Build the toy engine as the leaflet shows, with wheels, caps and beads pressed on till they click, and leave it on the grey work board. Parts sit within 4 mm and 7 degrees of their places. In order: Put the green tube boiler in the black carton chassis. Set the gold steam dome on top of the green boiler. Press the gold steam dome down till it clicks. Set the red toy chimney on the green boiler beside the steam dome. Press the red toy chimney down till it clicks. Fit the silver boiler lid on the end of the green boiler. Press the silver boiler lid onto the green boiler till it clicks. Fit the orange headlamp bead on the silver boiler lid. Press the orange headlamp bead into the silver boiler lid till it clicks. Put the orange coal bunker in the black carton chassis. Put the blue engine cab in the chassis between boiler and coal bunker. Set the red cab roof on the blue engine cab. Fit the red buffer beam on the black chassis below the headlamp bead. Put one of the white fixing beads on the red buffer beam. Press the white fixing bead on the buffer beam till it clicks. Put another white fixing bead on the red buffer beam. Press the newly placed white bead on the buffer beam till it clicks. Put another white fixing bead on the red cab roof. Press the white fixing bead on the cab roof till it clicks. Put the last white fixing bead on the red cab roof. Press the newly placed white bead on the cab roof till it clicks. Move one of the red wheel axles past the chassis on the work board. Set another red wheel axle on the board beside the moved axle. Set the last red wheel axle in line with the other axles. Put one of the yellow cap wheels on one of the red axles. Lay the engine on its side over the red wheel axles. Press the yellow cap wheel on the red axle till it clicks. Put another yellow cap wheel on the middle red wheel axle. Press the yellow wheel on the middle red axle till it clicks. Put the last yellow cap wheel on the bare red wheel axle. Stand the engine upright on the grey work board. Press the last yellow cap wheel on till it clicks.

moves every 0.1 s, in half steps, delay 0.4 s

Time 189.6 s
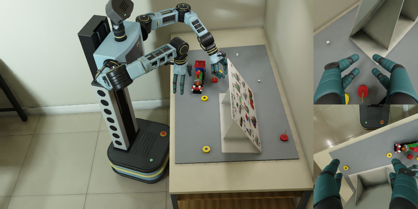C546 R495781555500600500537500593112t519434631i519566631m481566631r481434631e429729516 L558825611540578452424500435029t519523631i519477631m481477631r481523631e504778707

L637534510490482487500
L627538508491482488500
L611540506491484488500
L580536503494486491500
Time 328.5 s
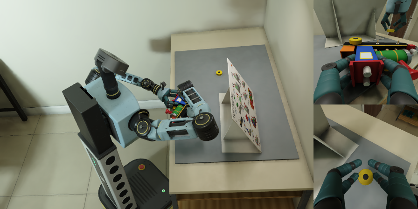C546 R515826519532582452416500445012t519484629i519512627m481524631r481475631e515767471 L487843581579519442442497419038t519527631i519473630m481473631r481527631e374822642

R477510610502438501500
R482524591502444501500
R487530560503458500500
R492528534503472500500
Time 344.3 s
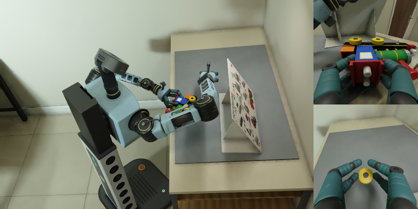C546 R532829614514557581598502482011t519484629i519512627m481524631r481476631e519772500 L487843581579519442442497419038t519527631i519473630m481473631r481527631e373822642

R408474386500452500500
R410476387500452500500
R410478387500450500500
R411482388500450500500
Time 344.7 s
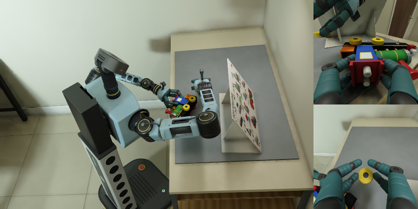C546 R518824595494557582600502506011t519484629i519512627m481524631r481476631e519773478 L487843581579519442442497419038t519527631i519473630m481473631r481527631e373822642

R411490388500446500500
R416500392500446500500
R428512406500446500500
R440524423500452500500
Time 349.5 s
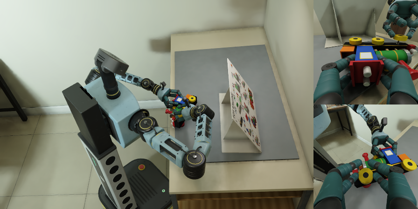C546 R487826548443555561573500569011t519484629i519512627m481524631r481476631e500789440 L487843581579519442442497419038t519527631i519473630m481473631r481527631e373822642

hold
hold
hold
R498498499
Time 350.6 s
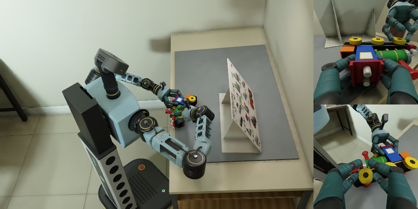C546 R487829548443555561573500569011t519484629i519512627m481524631r481476631e501789441 L487843581579519442442497419038t519527631i519473630m481473631r481527631e373822642

Rm500502500
hold
hold
hold
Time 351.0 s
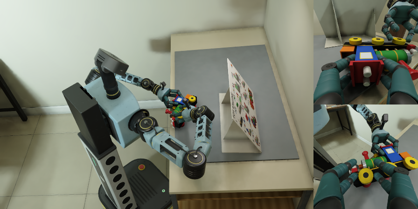C546 R487829548443555561573500569039t519472631i519526631m481528631r481472631e501789441 L487843581579519442442497419038t519527631i519473630m481473631r481527631e373822642

R497492500
R497486500t500506500i500494500m500494500r500505500
R497482500t500512500i500488500m500488500r500512500
R499484502500502500500i500488500
R499488502t500504500i500499500m500495500r500505500
Rt500509497i500486495m500486495r500514496
Rt500503500i500497500m500496500r500504500
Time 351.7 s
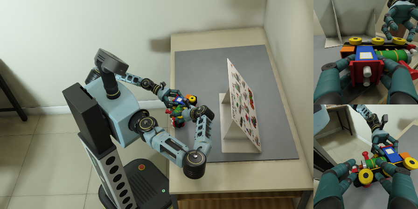C546 R487828548443555561573500569041t519471631i519528631m481529631r481471631e501789441 L487843581579519442442497419038t519527631i519473630m481473631r481527631e373822642

Rt500511496i500481493m500483494r500517494
Rt500499502i500502502m500502502r500498502
Rt500509497i500486495m500486495r500514495
Rt500495502i500508503m500508503r500493503
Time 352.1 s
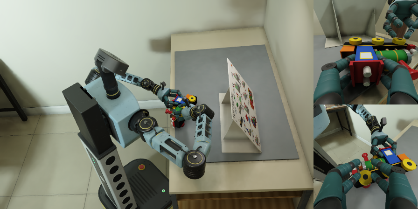C546 R487826548443555561573500568021t519482631i519519631m481518630r481481630e500789440 L487843581579519442442497419038t519527631i519473630m481473631r481527631e373822642

hold
Rm500509503
hold
R498504499
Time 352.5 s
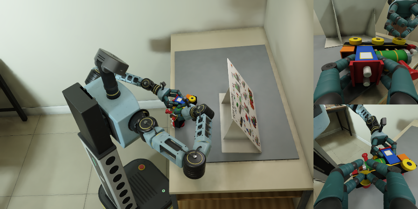C546 R487826548443555561573500568005t519488630i519509629m481509629r481490629e500789440 L487843581579519442442497419038t519527631i519473630m481473631r481527631e373822642

R497510500i500501501
R497516500
R494518501
R496522502
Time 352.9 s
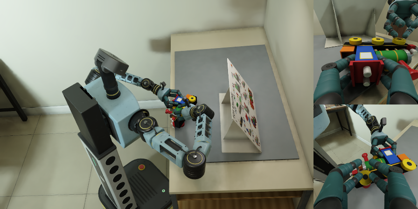C546 R487826548443555561573500568014t519484631i519515630m481515631r481485631e500789440 L487843581579519442442497419038t519527631i519473630m481473631r481527631e373822642

R496524502r500499501
R499524502
hold
Rm500501502r500498502
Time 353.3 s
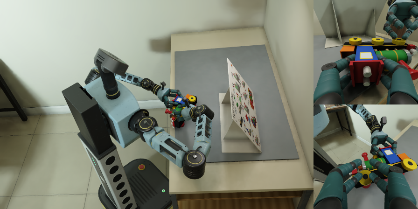C546 R487827548443555561573500568016t519484631i519516631m481516631r481485630e500789440 L487843581579519442442497419038t519527631i519473630m481473631r481527631e373822642

R499524502
hold
Rr500497502
hold
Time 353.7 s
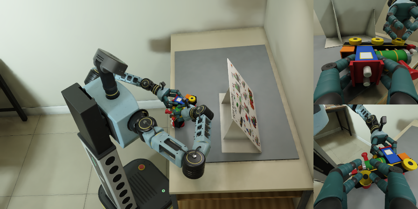C546 R487827548444555561573500568016t519484631i519516631m481516630r481485630e501789441 L486843581580519442442497419038t519527631i519473630m481473631r481527631e374822642

Rr500497503
R499520502m500501502
R499514502
R497498500r500496503
R498478499
R499450492t500488500i500512499m500515501r500482501
R500420477t500476501i500524500m500528500r500470499
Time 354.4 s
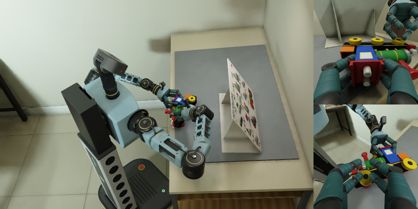C546 R487827548444555561573500568016t519484631i519516631m481516631r481485631e501789441 L486843581580519442442497419038t519527631i519473630m481473631r481527631e374822642

R503400460t500475500i500526500m500526499r500475498
R508392446t500483500m500517498r500485498e466508472 Le501500498
R512388434 L498498499
R515384426 L498494499
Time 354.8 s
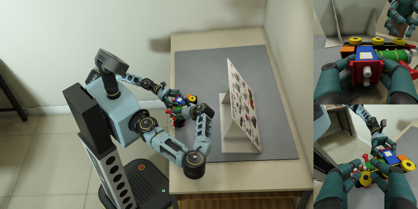C546 R488823548443555561573500568026t519478631i519520631m481522633r481477633e500789440 L487843581579519442442497419038t519527631i519473630m481473631r481527631e374822642

R516386422 L500486500499500502500
R514388421 L503474502502500504500
R513390422 L509464504504502508500
R513388422 L515454506509504512500
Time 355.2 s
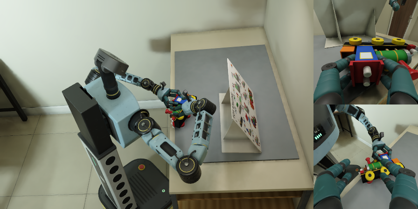C546 R489805539444556561574500568068t519457631i519542631m481543631r481457631e495790435 L487843581579519442442497419038t519527631i519473630m481473631r481527631e373822642

R514392425 L520450510513504520500
R512398431 L525450514518502526500
R509416444 L526456519522498531500
R504440461 L524462521522496534500e549436512
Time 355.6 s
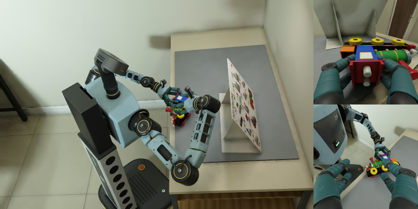C546 R492787526444556561574500567070t519457631i519543631m481543631r481457631e491791433 L488839581579522442441496419038t519527631i519473630m481473631r481527631e376817645

R502464477500498500500 L520468523524494535500e551442506
L517472520524494535500
L514476518524492535500
L514478518522490537500
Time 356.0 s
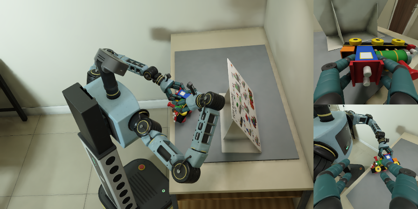C546 R495772516444556561574500568070t519457631i519543631m481543631r481457631e491790433 L492832584573539444441496420038t519527631i519473630m481473631r481527631e383805649

L514480515522488537500
L514480515522488537500
L513482512520486537500
L512484511520486537500
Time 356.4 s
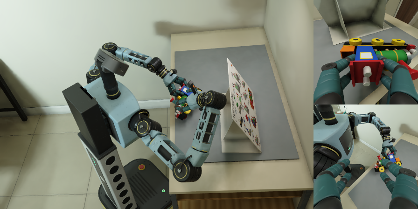C546 R495769514443556561573500568070t519457631i519543631m481543631r481457631e493789434 L495829587565560453445495417038t519527631i519473630m481473631r481527631e391796650

L513484510518484539500
L513484510518484539500
L514484508518484539500
L514486505516484539500
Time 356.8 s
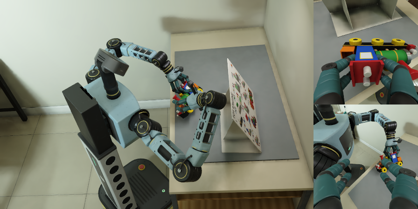C546 R495769514443556561573500568070t519457631i519543631m481543631r481457631e493789434 L497826590553577466452494413038t519527631i519473630m481473631r481527631e401788648

L512488504514482538500
L513490502514482538500
L513490502512480537500
L513492500511480538500
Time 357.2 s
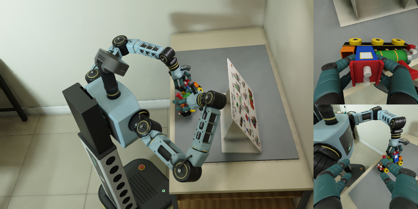C546 R495769514443556561573500568070t519457631i519543631m481543631r481457631e493789434 L500824592537590478461494408038t519527631i519473630m481473631r481527631e412781643

L512494501510480537500
L510498500508480536500
L507500498505478534500
L504504498505476534500
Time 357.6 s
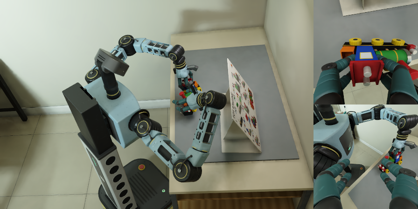C546 R495769514443556561573500568070t519457631i519543631m481543631r481457631e493789434 L502823593517598488472493404038t519527631i519473630m481473631r481527631e423776635

L501506498503476530500
L498510499502480527500
L498510499501484518500
L497508498502488514500
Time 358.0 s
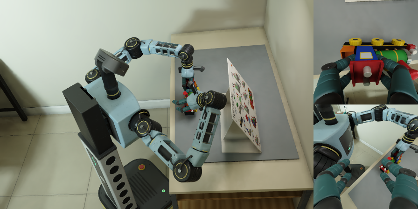C546 R495769514443556561573500568070t519457631i519543631m481543631r481457631e493789434 L503823593498600493485492401038t519527631i519473630m481473631r481527631e432774625

L496506499501492508500
hold
hold
hold
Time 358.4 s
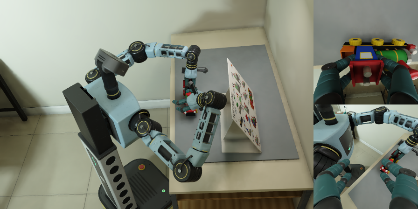C546 R495769514443556561573500568070t519457631i519543631m481543631r481457631e493789434 L503825592484598493498492400038t519527631i519473630m481473631r481527631e438775617

hold
L497498500
hold
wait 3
R494498501 L496498502
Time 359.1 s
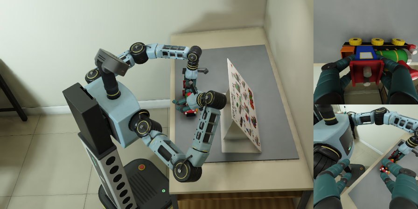C546 R495769514443556561573500568070t519457631i519543631m481543631r481457631e493789434 L503825592481598493501493400038t519527631i519473630m481473631r481527631e439776615

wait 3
R497498500
hold
hold
L497500500
L497502500
L497506500
L497508500
L496510499
L496510499
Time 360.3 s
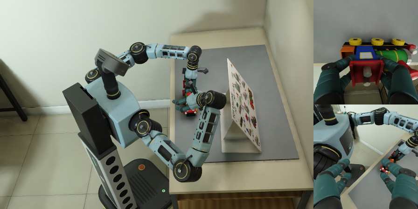C546 R495769514443556561573500568070t519457631i519543631m481543631r481457631e493789434 L503825593481598493501493400038t519527631i519473630m481473631r481527631e439776615

L496512499
L497512500
L497510500
L497508500
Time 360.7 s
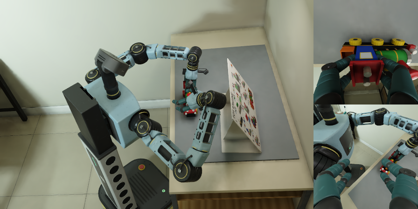C546 R495769514443556561573500568070t519457631i519543631m481543631r481457631e493789434 L503827593481598493501493400038t519527631i519473630m481473631r481527631e439777616

L497506500
hold
L497498500
hold
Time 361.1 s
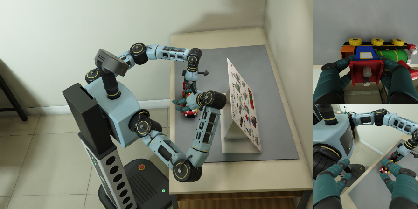C546 R495769514443556561573500568070t519457631i519543631m481543631r481457631e493789434 L503829592481598493501493400038t519527631i519473630m481473631r481527631e439778616

hold
hold
hold
hold
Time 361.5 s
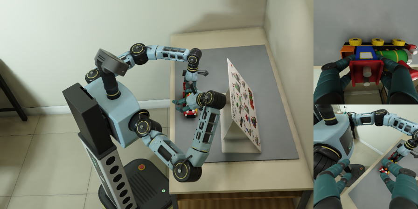C546 R495769514443556561573500568070t519457631i519543631m481543631r481457631e493789434 L503829592481598493501493400038t519527631i519473630m481473631r481527631e439778616

Lt500491498i500516495m500516495r500483495
Lt500496499i500507498m500507498r500493498
Lt500501500i500499500m500499500r500501500
Lt500503500i500497500m500497500r500503500
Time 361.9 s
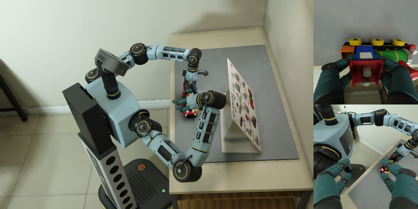C546 R495769514443556561573500568070t519457631i519543631m481543631r481457631e493789434 L503829592481598493501493400038t519527631i519473630m481473631r481527631e439778616

Lt500505500i500496500m500496500r500504500
Lt500511500i500489500m500489500r500511500
hold
Lt500506500i500493500r500507500
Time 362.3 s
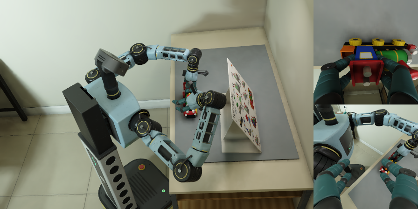C546 R495769514443556561573500568070t519457631i519543631m481543631r481457631e493789434 L503829592481598493501493400041t519528631i519471630m481472631r481529631e439778616

Lm500497500
hold
hold
hold
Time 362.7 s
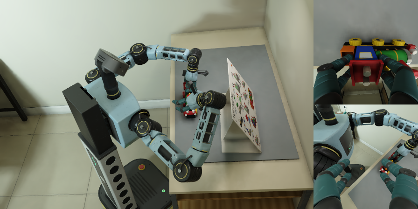C546 R495769514443556561573500568070t519457631i519543631m481543631r481457631e493789434 L503829592481598493501493400060t519538631i519462631m481463631r481538631e439778616

hold
L497490500
L496476502
L494454501
L493436500t500506500i500494500m500494500r500506500
L483424502t500511500i500489500m500489500r500511500
L474420505
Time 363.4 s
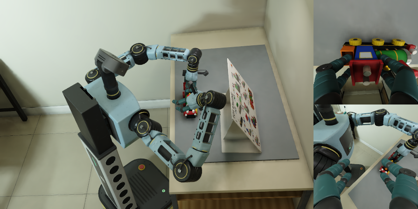C546 R495769514443556561573500568070t519457631i519543631m481543631r481457631e493789434 L503829593481598493501493400061t519539631i519461630m481461631r481539631e439778616

L454424511
L439432514i500496500e459458542
L431442516e451454546
L429448514e450456543
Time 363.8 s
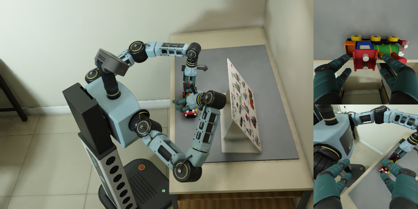C546 R495769514443555561573500568070t519457631i519543631m481543631r481457631e493789434 L502819593482598493501493400075t519546631i519455631m481455631r481545631e439774615

L436456512e451460536
L444464511e458462526
L458474509e468470516
L472482507
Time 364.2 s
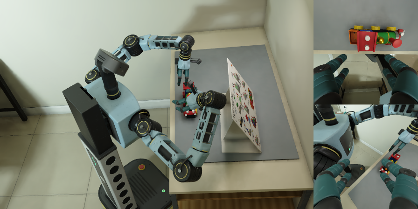C546 R495769514443555561573500568070t519457631i519543631m481543631r481457631e493789434 L493808595482598493500493400083t519550631i519450631m481451631r481549631e432767622

L484490505
hold
L494498501
hold
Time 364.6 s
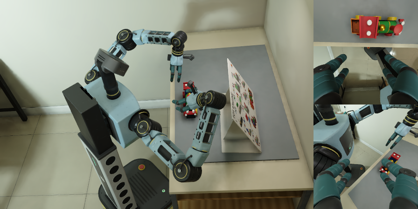C546 R495769514443555561573500568070t519457631i519543631m481543631r481457631e493789434 L485802596482598493501493400084t519550631i519450631m481451631r481549631e425760627

hold
hold
hold
hold
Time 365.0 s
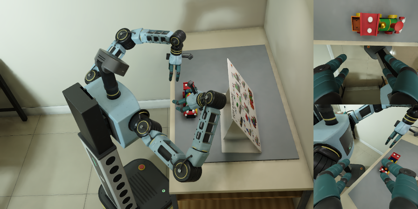C546 R495769514443555561573500568070t519457631i519543631m481543631r481457631e493789434 L484801597481598493501493400084t519550631i519450631m481451631r481549631e423759628

hold
hold
hold
hold
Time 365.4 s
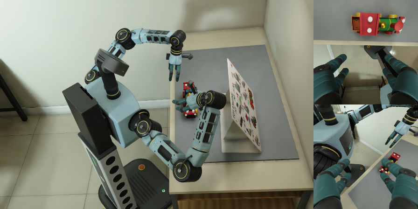C546 R495769514443556561573500568070t519457631i519543631m481543631r481457631e493789434 L484801597481598493501493400084t519550631i519450631m481451631r481549631e423759628

hold
hold
hold
hold
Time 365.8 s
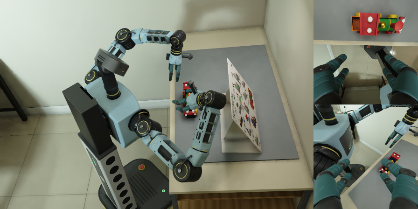C546 R495769514443556561573500568070t519457631i519543631m481543631r481457631e493789434 L484801597481598493501493400084t519550631i519450631m481451631r481549631e423759628

done
